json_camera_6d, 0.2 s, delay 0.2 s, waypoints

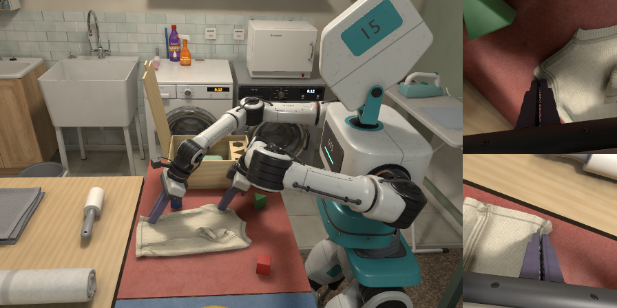R -250 205 1141, -50 82 30, -30 -48 83, 3. L -30 174 1209, -44 74 52, -8 54 -84, 3. Base. Camera 773, 3 -87 -50
{"right": {"position": [-0.250, 0.205, 1.141], "rotation": [-0.817, -0.323, -0.478, -0.295, -0.479, 0.827], "gripper": 0.003}, "left": {"position": [-0.030, 0.174, 1.209], "rotation": [0.896, 0.409, 0.174, -0.084, 0.539, -0.838], "gripper": 0.003}, "base": [0.000, 0.000, 0.000]}

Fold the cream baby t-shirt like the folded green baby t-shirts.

{"right": {"position": [-0.250, 0.210, 1.139], "rotation": [-0.819, -0.316, -0.478, -0.294, -0.485, 0.824], "gripper": 0.000}, "left": {"position": [-0.032, 0.177, 1.206], "rotation": [0.900, 0.399, 0.176, -0.077, 0.543, -0.836], "gripper": 0.000}, "base": [0.000, 0.000, -0.001]}
